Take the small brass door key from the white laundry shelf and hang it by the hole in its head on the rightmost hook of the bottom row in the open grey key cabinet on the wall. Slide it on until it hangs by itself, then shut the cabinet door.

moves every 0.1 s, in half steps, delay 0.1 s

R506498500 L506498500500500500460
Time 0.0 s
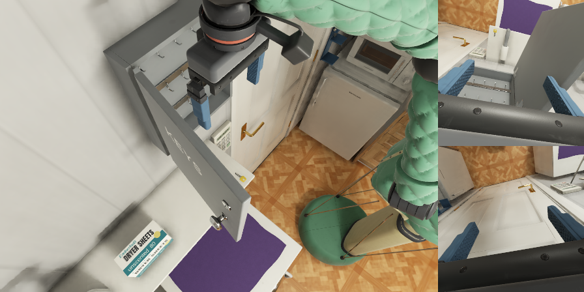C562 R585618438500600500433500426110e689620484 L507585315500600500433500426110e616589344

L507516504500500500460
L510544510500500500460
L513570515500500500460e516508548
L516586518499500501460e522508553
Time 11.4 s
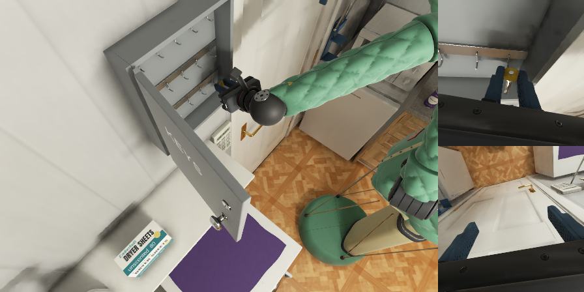C562 R586618438500600500433500426110e689619484 L501651383447542573581499559022e649587363

L493506507
L496508507
L497508506501500501500
L499506504504500504500
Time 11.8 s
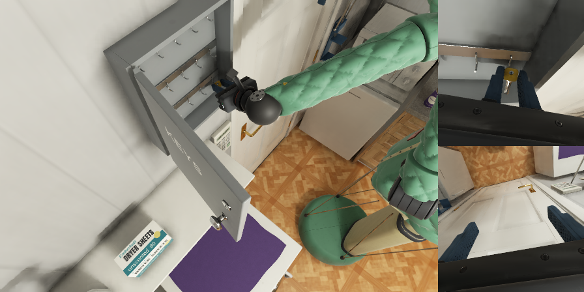C562 R585618439500600500433500426110e688620484 L498653385447542573581499559022e647588363

L499502504507500507500e472510515
L499500504509500508500e471514522
L497500506513500509500
L497500506516500512500e470516521
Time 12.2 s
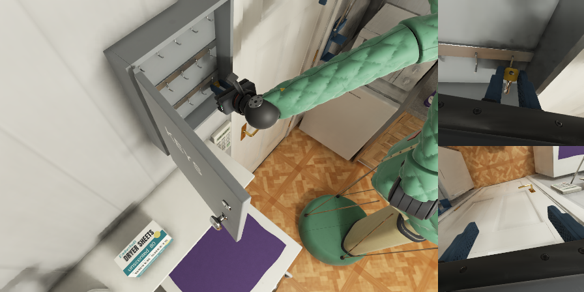C562 R586618438500600500433500426110e688619484 L497654386444532577581500559022e645589364

L500498503512500508500
hold
hold
hold
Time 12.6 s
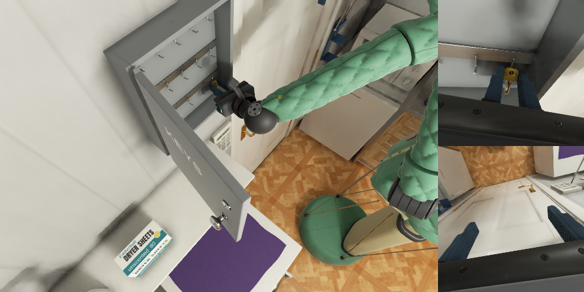C562 R585618438500600500433500426110e688620484 L497655387444528578581500559022e644590366

hold
hold
L506498500
hold
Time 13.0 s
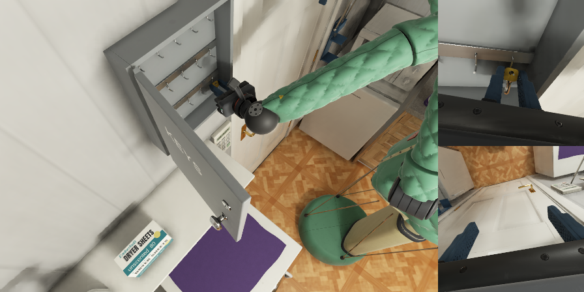C562 R586618438500600500433500426110e688620484 L497654387444528578581500559022e644590366

hold
hold
hold
hold
L504496498500500500510
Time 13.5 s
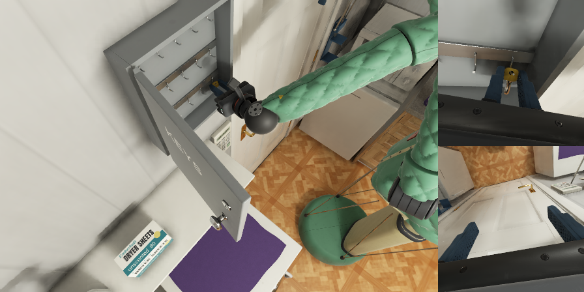C562 R585618438500600500433500426110e688620484 L497655387444528578581500559022e644590366

L504496498500500500507
hold
hold
hold
hold
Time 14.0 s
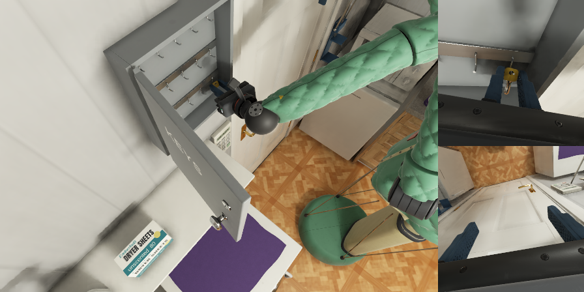C562 R586618438500600500433500426110e688620484 L497654387444528578581499559029e644590366

hold
L506496500
L514496491
L529494478e503494491
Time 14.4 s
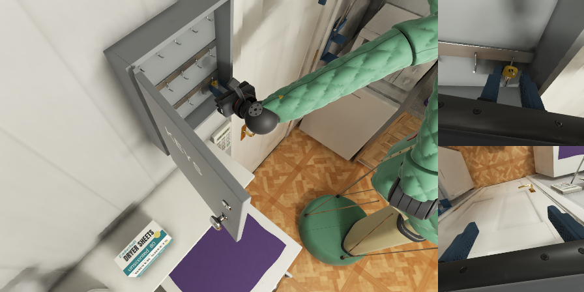C562 R585618438500600500433500426110e688620484 L498655386444528578581499559029e644590366

L548494460e516484471
L564492442e528482466
L571492427e529490478
L568492418500502500500e519496491
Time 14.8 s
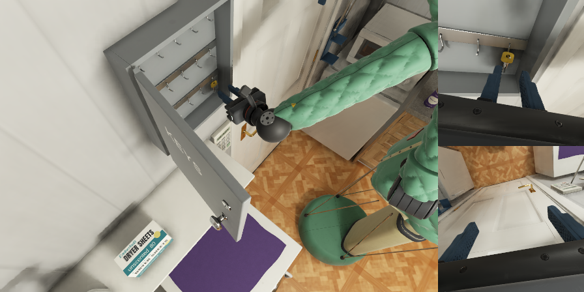C562 R586618438500600500433500426110e689619484 L508654376443528578581499559029e654585358

L555494412501504501500e501498496
L543496404501506501500e480504506
L529498398501506501500e454514529
L519498397501506501500e431522542
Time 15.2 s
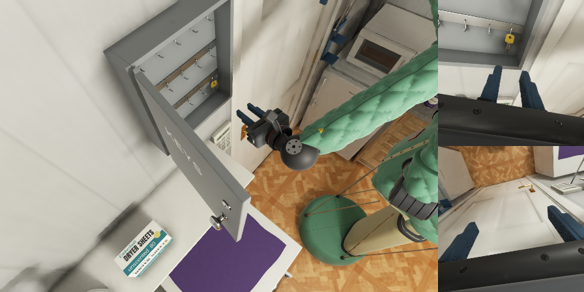C562 R586618438500600500433500426110e688620484 L519653356445526580582500557029e653586358

L514498420e433520536
L508498461500502500500e458514521
L507496490500502500500e478508512
hold
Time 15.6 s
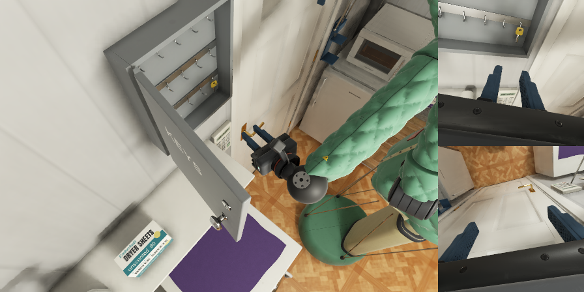C562 R585618438500600500433500426110e688620484 L521654342447526581584500555029e646588362

hold
L506496500
L503498494
L503498470e461516521
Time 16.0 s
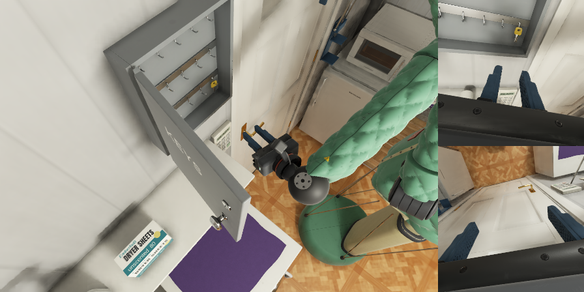C562 R586618438500600500433500426110e688620484 L522653342447525581584500555029e646587362

L508498442e450514513
L512498419501504501500
L517494402503506503500
L520494393503506503500
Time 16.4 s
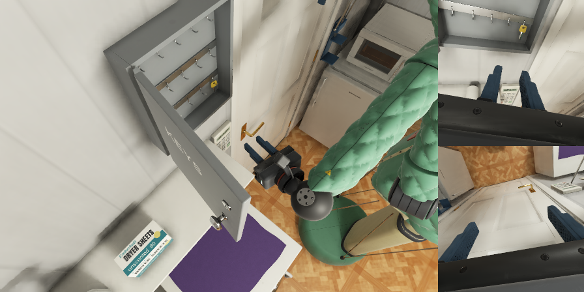C562 R585618439500600500433500426110e688620484 L523653328449525582585500553029e638586355

L520494393501506501500e460486422
L520496399501506501500e462488421
L519496400501506501500e463492419
L517496402501506501500
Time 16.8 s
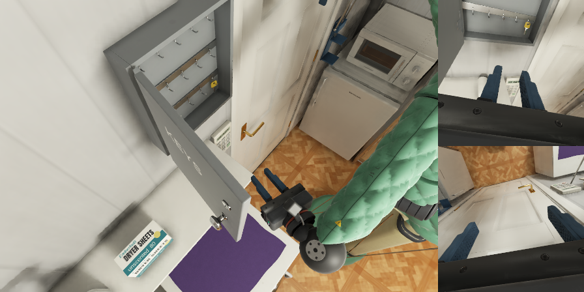C562 R586617437500600500433500426110e689620484 L526653305452522585587500549029e632583335

L515494402503506500500
L508494401503506500500
L499496401503504503500
L479496405503504503500
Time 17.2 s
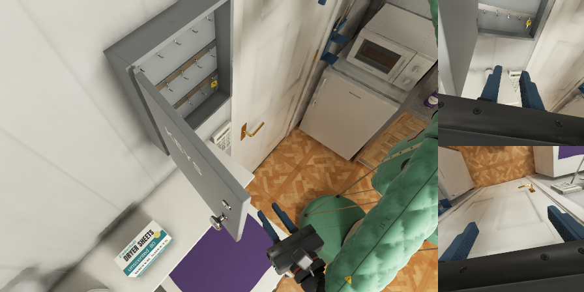C562 R585618439500600500433500426110e688620484 L528652283456521587589499545029e625582316

L460496417501506501500e443518417
L444496429501506501500
L435496440501504501500
L438496459501504501500
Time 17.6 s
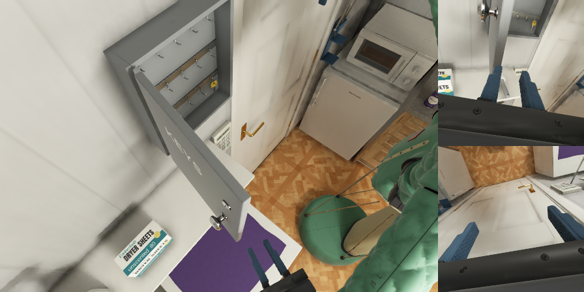C562 R586618438500600500433500426110e689620485 L517653264460519589591499541029e614587298

L444494475503504503500
L450494500
L460494523
L469494545
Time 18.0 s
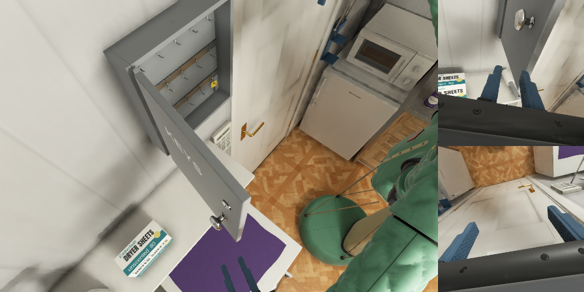C562 R585618438500600500433500426110e689620485 L503653262462518591592500539029e606591294

L482494554
L502496551
L521498542
L537496534
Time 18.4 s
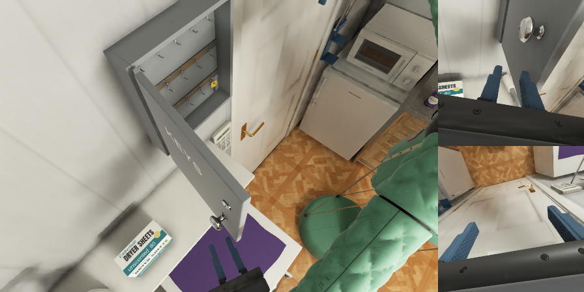C562 R585618439500600500433500426110e689620485 L501652272461518590592500539029e608589302

L548496536
L560496550500498500500e536484547
L569496567500496500500
L571496579500492500500
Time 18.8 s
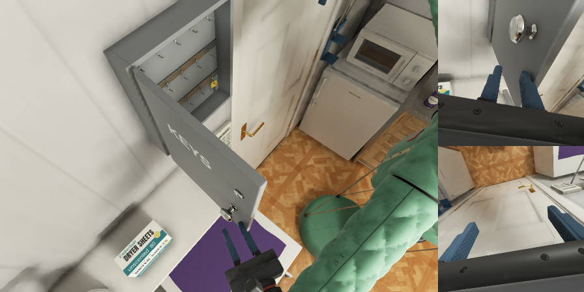C562 R585618438500600500433500426110e689620485 L513652283459517590591500541029e618585312

L564496587500492500500
L556496593499492499500e561488573
L545498593499492499500e565490565
L539498593500492500500e555498581
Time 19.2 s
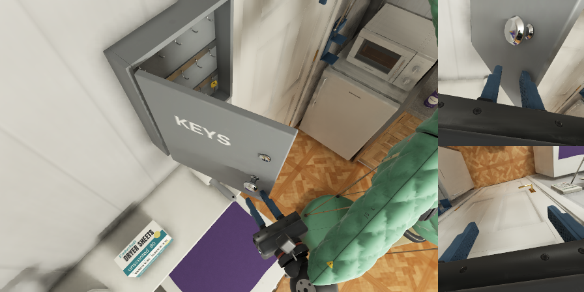C562 R586618439500600500433500426110e689620484 L524652302454517587588500547029e634581329

L529496592500492500500e543506592
L519496600500490500500e541514600
L512496604500490500500e538520603
L504498605499492501500e529524598
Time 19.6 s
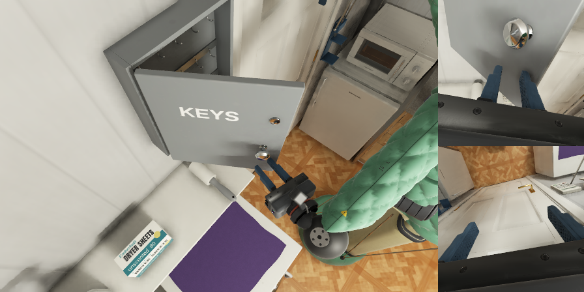C562 R585618438500600500433500426110e688620484 L529652326447517583584500554029e646583349

L494498604500492500500e536518567
L483498601500490500500e547502517
L477494593500490500500e543492486
L468494588500490500500e525492485
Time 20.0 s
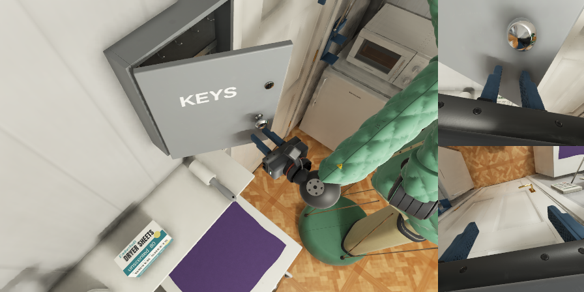C562 R585618439500600500433500426110e688620484 L525653346442518579581500559029e658584354

L458496587501490501500e502502504
L452496578501490501500e481506515
L448498571500492500500e470510527
L451496558500494500500e465508520
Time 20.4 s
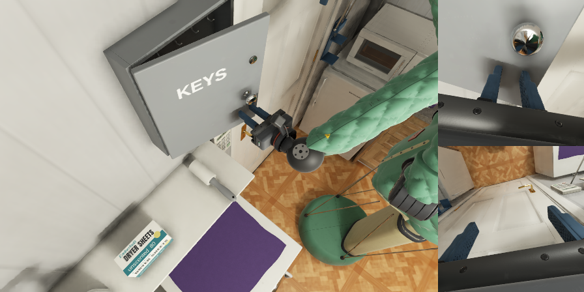C562 R586618438500600500433500426110e688620484 L514652366436517575576500565029e658584355

L461496545500494500500e467506513
L471494528500494500500e471506517
L484492515e472510521
L496494504e477508516
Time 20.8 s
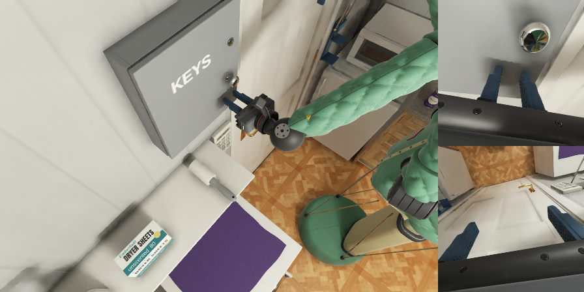C562 R585618439500600500433500426110e688620484 L506653374433518572574499568029e654585357

Le481506512
L503496500
hold
hold
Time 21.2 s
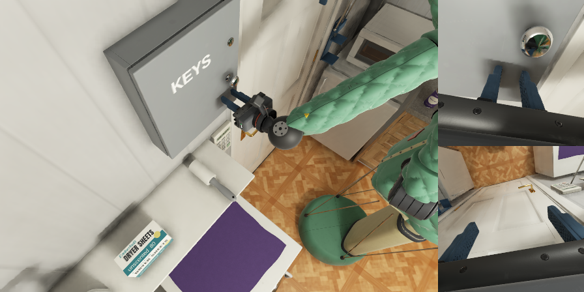C562 R586618438500600500433500426110e688620484 L506652374433518572574500568029e654585357

hold
L503496500
L503496500
hold
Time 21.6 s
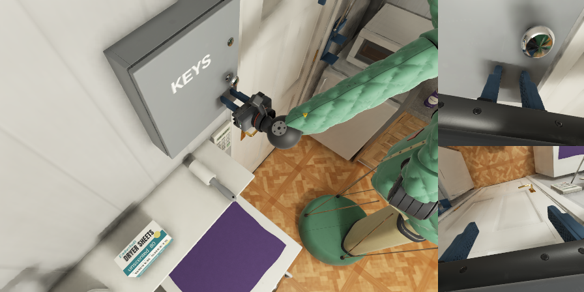C562 R585618438500600500433500426110e688620484 L506652375433518572574499568029e654585358

hold
hold
hold
L510498477e487508520
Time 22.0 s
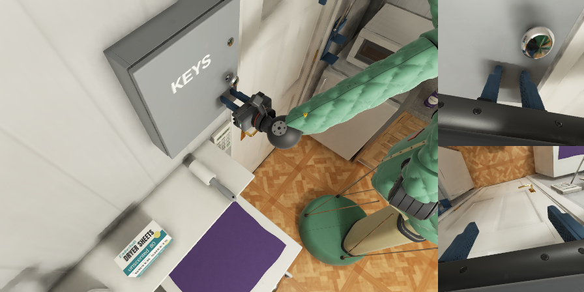C562 R586618438500600500433500426110e688620484 L506652374433518572574500568029e654585358

L518496451500498500540e488502508
L524496430500498500540e487500502
L528496420500500500540e481506512
L528496420499500501540e477510519
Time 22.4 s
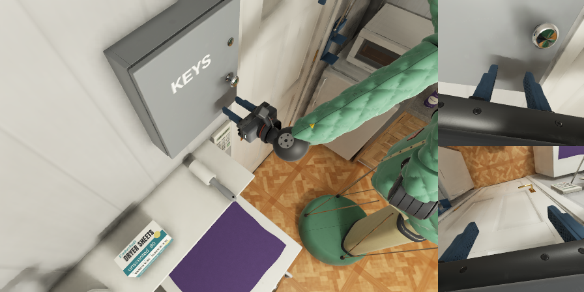C562 R586618438500600500433500426110e688620484 L510652361433518572573499568064e654585358

L525498425499500501540e475506512
L522498441500500500528e474508514
L515496457e476506508
L510496477e482504505
